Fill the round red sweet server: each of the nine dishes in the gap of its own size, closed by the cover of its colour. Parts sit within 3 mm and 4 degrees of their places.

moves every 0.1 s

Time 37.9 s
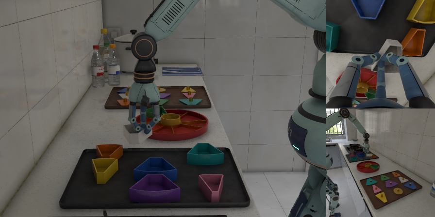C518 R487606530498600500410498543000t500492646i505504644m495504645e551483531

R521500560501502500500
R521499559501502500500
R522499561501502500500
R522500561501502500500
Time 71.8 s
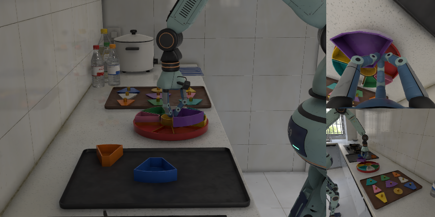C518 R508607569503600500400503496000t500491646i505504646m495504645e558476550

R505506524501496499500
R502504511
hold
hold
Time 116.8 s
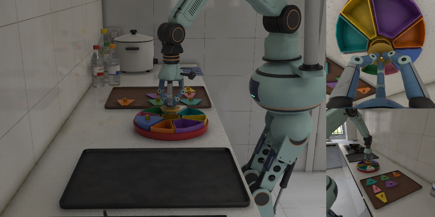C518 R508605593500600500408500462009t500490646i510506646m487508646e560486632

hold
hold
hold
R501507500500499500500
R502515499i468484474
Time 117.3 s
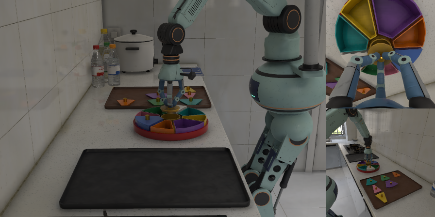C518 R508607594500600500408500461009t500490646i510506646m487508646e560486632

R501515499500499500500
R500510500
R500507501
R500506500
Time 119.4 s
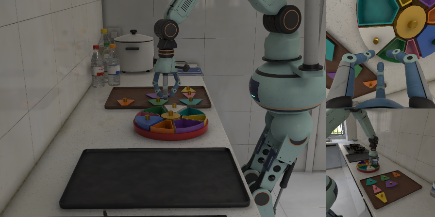C518 R503605619500600499410499456030t500477646i520512646m480511646e558479648

R489500562501497500500
R489502562501498500500
R489506560501498500500
R490516557501498500500
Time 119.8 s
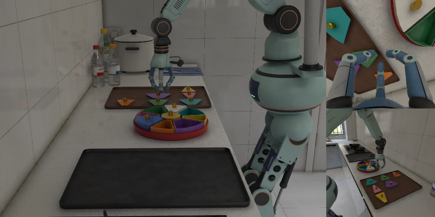C518 R498606649500600499412500452030t500477646i520512646m480511646e555478661

R491524551501498500500
R493523537
R496516522501499500500
R498509510
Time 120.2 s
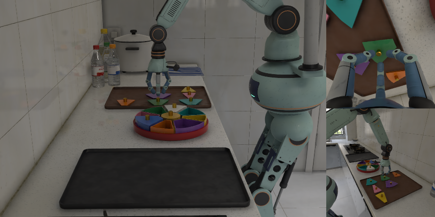C518 R495615666500600500413500450030t500477646i520512646m480511646e549484670

hold
R500500500
hold
Rt500504500i497498500m504498500
R500504500
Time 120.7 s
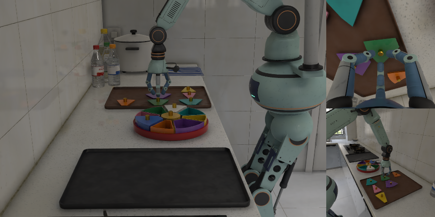C518 R495616667500600500413500450029t500478646i519512646m481511646e549485670

R500509501t500504500i497498500m504498500
R500512501t500504500i496498500m504498500
R500511500t500504500i496498500m504498500
R500508500t500504500i496498500m504498500
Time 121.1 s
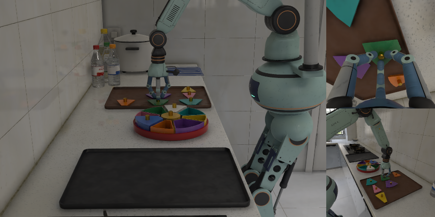C518 R495620667500600500413500450018t500483646i515509646m486509646e547487670

R500505500t500504500i496497500m504497500
Rt500504500i496497500m499500500
Rt500505500i501500500
Rt500509495i488493492m513492492
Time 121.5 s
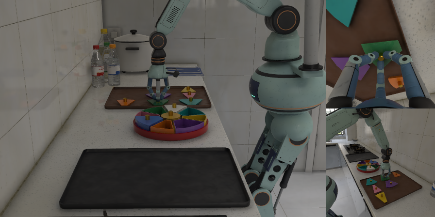C518 R495621667500600500413500450014t500487647i513508647m486508647e547488670

R500499500t500516490i478487484m525486484
R500493500t500517489i475486482m527485482
R500485499i476487484m525487483
R500473494500498500500
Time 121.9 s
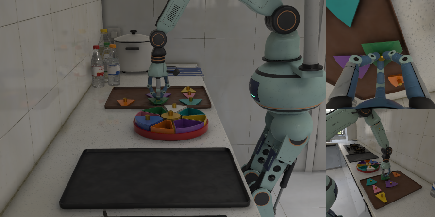C518 R495619667500600500413500450009t500489645i512506645m488506646e548486670

R499464485500495500500t500518489i474487482m526486481
R499466471500490500500t500520487i472485479m529485478
R499474458500486500500t500523485i469484476m532483475
R498485447500483500500t500523484i468483474m533483473
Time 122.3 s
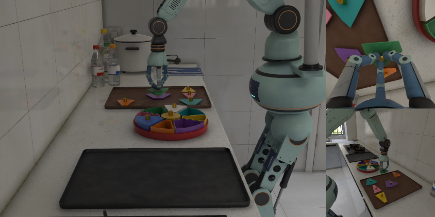C518 R495605655500600500421500439009t500489645i512506645m488506646e554479664

R498494441500481500500
R498499439500480499500
R498500441499481500500
R499502446499482500500
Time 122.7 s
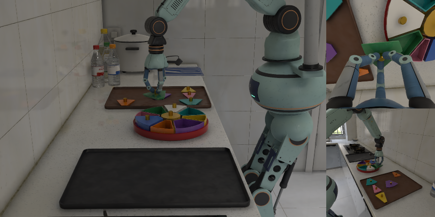C518 R494603629500600500442500419009t500490645i512507645m489506646e554482651

R499503453499484500500
R499504465499488500500
R499504480500493500500i467484474
R500503491
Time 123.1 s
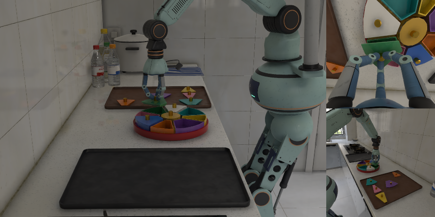C518 R494605614500600501458501409009t500490645i512507645m489507646e554487643

hold
hold
R500500501499500500500
hold
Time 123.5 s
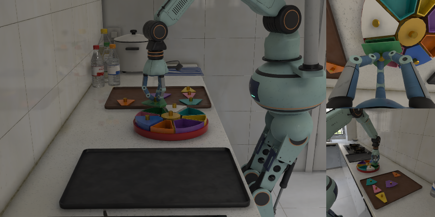C518 R494605613500600500458500409009t500490645i512507645m488507646e554487643

hold
R500499500
Rt500522486m534483473
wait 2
R500507501499498502500
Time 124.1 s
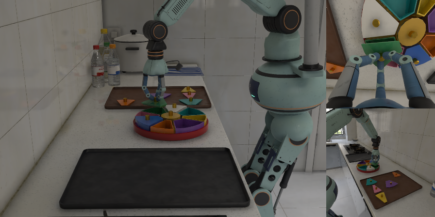C518 R494605613500600500458500409009t500490645i512507645m489507646e554487643

R499514501498496503500
R500514501498497502500i467484473m534484472
R500511500
R500508500
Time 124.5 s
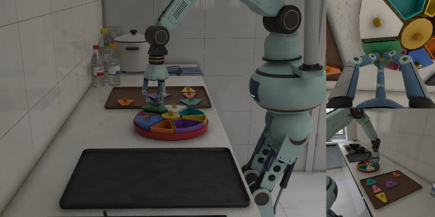C518 R493611613497600497462497408009t500490645i512507645m489507646e552489643

R500506500
R500505500
R500504500
hold
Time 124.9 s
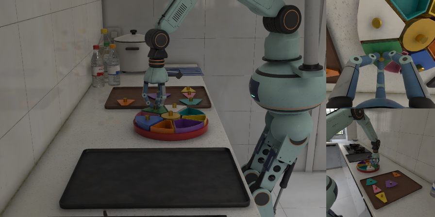C518 R493613613497600497462497408009t500490645i512507645m489507646e552490642

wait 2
Rt500511494i481492489m520491488
Rt500501500i499500500m501500500
R500500500500501500500t500498500i502501500m498501500
R500499500t500496500i503502500m497502500
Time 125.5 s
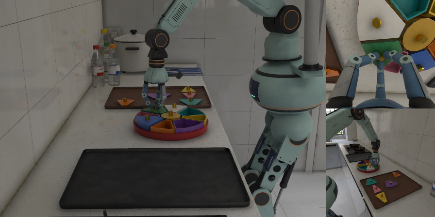C518 R493613613497600497461496408012t500488646i513508646m487508646e552490642

R500493501t500492500i506504500m494504500
R500485503t500490501i507504500m493504500
R501480513500501500500t500493501i505502500m495503500
R501480526
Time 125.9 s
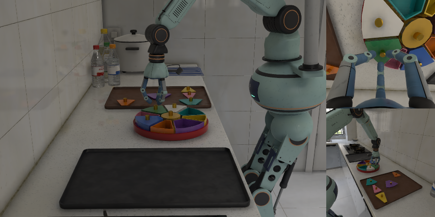C518 R494608616497600497461496408029t500478646i520512646m481511646e553486645

R500486543500502500500
R500495557501503499500t500499500
R501500564501503499500
R501501566501503499500
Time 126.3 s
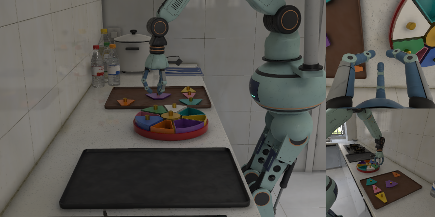C518 R494604638498600498457497410030t500477646i520511646m480512646e554480656

R501500567501503499500
R501500567502503499500
R502502566502503499500
R502505566501503499500
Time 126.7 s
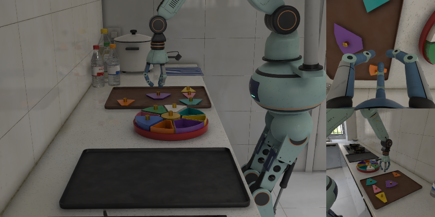C518 R495605666499600499453498412030t500477646i520511646m480512646e554478671

R501515562501502499500
R501524554502502499500
R501524540
R500518525501501500500
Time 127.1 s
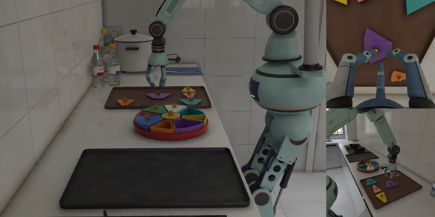C518 R495613690500600499451500413030t500477646i520511646m480512646e550483683

R500509512
R500503503
hold
hold
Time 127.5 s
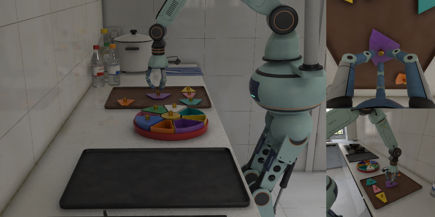C518 R495615693500600500450500413030t500477646i520511646m480512646e549485684

R500506500t500504500i497499500m503498500
R500511500
R500512500t500504500m503498500
R500511500t500504500i497498500m504498500
